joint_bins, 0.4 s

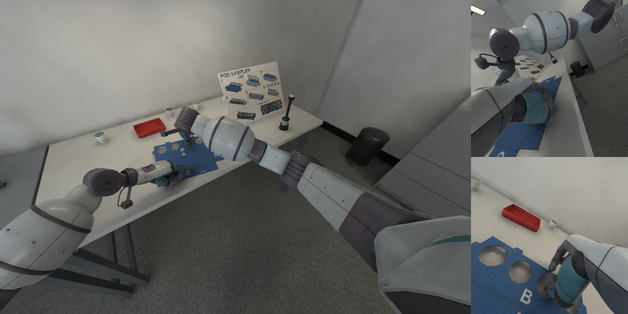R joints 83 23 -54 87 18 -73 50, 913 -48 18, 17 -1 -99, 98 -2 17, 0, tips 25 47 133, 27 74 135, 9 54 80. L joints 67 44 -49 107 80 -44 -28, 697 48 -17, 15 -32 -94, -38 85 -35, 0, tips 45 -95 117, 41 -138 149, 7 -50 80. Torso joints 386. Base. Head -23 45. Camera 225 -31 538, 65 -27 -71, -39 -92 0

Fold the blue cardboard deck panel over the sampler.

115 140 125 160 73 146 157 0 128 128 128 128 128 128 128 129 127 128 128 128 128 128 128 128 0 128 128 128 128 129 128 128 128 128 128 128 128 128 128 128
